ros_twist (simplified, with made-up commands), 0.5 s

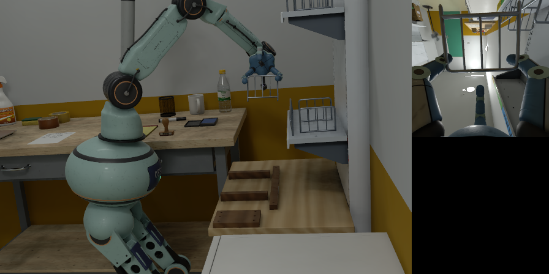R 452 23 1151, 1 -99 -13, 86 -6 50, 93, tips 0 -64 146, 52 30 146, -34 19 146. Base. Camera 563 -1673 1337, -18 96 -23, 98 16 -9

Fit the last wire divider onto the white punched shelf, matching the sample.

twist: {linear: {x: 0.251, y: 0.029, z: 0.002}, angular: {x: 0.01, y: 0.01, z: 0.01}}
gripper: {position: 0.078}
thumb: {thumb_x: 0.000, thumb_y: 0.000, thumb_z: 0.000}
index: {index_x: 0.000, index_y: 0.000, index_z: 0.000}
middle: {middle_x: 0.000, middle_y: 0.000, middle_z: 0.000}
cmd_vel: {linear: {x: 0.000, y: 0.000}, angular: {z: 0.000}}
